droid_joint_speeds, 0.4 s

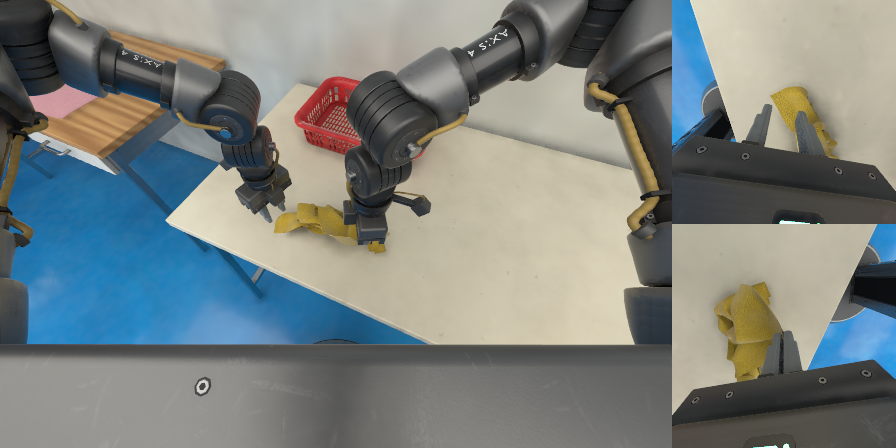R joints 109 5 -112 124 -63 5 114, 380 -58 922, 0 0 -100, -100 -6 0, 2. L joints 106 18 -124 111 -57 3 49, 479 153 874, 2 -1 -100, 76 -65 2, 34. Torso joints 711. Base. Head 0 58. Camera 119 0 1393, 53 0 -85, 0 -100 0

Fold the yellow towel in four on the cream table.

[0.00, 0.00, 0.00, 0.00, 0.00, 0.00, 0.00, 0.98, -0.23, -0.02, -0.06, -0.08, 0.09, -0.24, -0.09, 0.69, 0.000, 0.000, 0.000, 0.000, 0.00, 0.00]
